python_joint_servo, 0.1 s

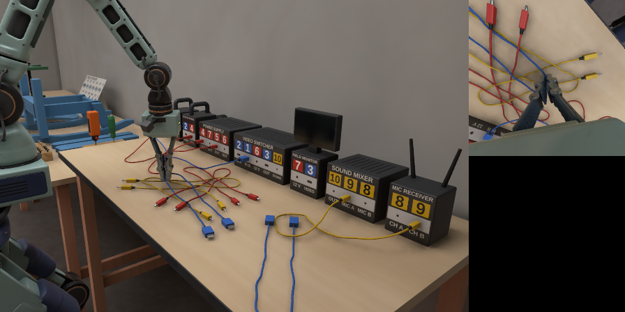R joints 8 21 -14 126 16 33 -86, 398 -117 41, 4 5 -100, -78 62 0, 2. Torso joints 315. Base. Camera -68 -1044 415, 58 76 -30, 79 -61 0
arm.servo_j([0.136, 0.368, -0.246, 2.205, 0.283, 0.574, -1.501])
arm.gripper.move(0.002)
torso.move(0.315)
base.move(0.000, 0.000, 0.000)

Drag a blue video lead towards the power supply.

arm.servo_j([0.113, 0.291, -0.274, 2.173, 0.228, 0.680, -1.451])
arm.gripper.move(0.000)
